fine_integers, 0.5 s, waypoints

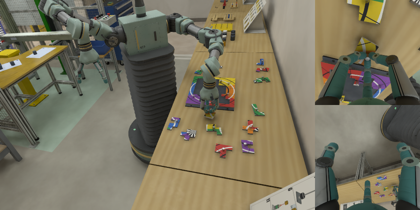R 361 -377 1080, 0 0 -100, 0 100 0, 142, tips 0 -82 147, 71 41 147, -71 41 147. L 631 129 858, 0 0 -100, 20 -98 0, 7, tips 0 12 146, 10 -6 146, -10 -6 146. Base. Camera 1393 -356 1578, -77 21 -60, 34 93 -11
36144,-37714,107995,0,-31389,-47,14210,0,-8181,14668,7068,4079,14675,-7070,4080,14674,63075,12923,85833,-31236,-3100,-1,731,0,1195,14581,1025,-558,14635,-986,-561,14594,0,0,0

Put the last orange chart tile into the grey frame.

36106,-37688,108022,-1,-31404,-28,14210,0,-8180,14669,7068,4079,14675,-7068,4079,14675,59393,17528,89235,-27977,-14183,-7,0,0,526,14263,120,-51,14137,-179,-69,14119,5,-5,-6
